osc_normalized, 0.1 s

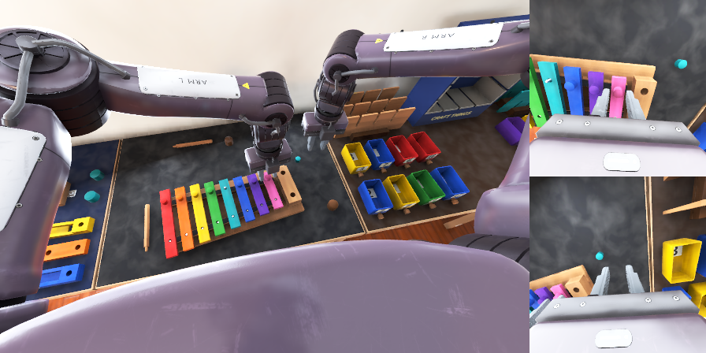R 488 -250 851, 0 0 -100, -10 -100 0, 30. L 425 -82 832, -1 0 -100, 14 -99 0, 30. Base. Camera 121 -16 1370, 49 -9 -87, -19 -98 0

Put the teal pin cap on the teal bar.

[0.035, 0.094, -0.094, 0.000, 0.000, 0.000, 0.41, 0.029, 0.033, 0.052, -0.011, 0.015, 0.056, 0.45, 0.000, 0.000, 0.000]
